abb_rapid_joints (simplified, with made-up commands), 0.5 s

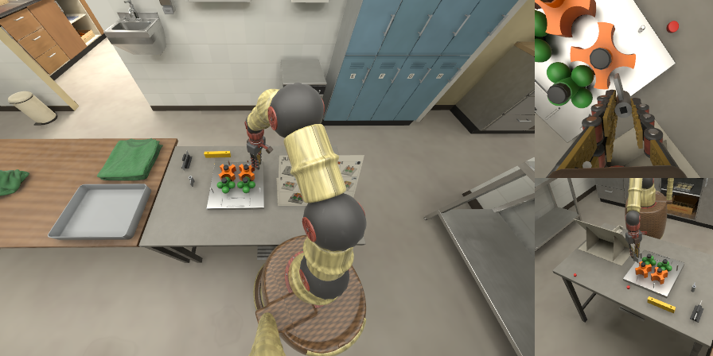R joints 1 19 33 85 0 43 -35, 628 -11 957, 1 0 -100, 56 -83 1, 19. Torso joints 260. Base. Camera 45 166 1738, 51 -21 -84, -37 -93 0
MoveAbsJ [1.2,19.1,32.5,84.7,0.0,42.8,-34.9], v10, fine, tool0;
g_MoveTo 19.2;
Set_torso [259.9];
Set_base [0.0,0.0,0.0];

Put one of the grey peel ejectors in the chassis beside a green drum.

MoveAbsJ [-1.9,7.8,37.9,98.9,0.4,35.1,-54.0], v300, fine, tool0;
g_MoveTo 10.1;
Set_base [0.0,-0.1,0.0];
